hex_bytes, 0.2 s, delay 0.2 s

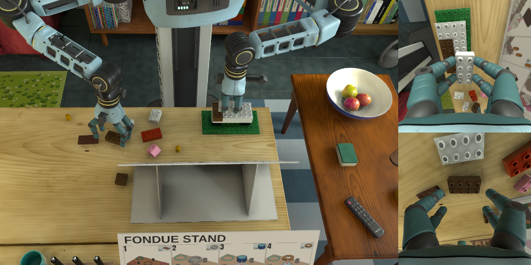R -237 951 627, -6 98 -20, 95 0 -33, 72, tips 18 -44 131, 19 45 131, -19 44 131, -19 -44 131. L 125 868 696, -1 100 -2, -5 -2 -100, 27, tips 18 22 130, 19 -21 131, -19 -21 131, -19 22 130. Base. Camera 1001, 3 83 56, 100 -4 0

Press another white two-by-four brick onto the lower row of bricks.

8008008008008008005B880080080080080080080080080080080080084D7BD8D28027ED7C4E42800800800800800800800800800800800800800800800
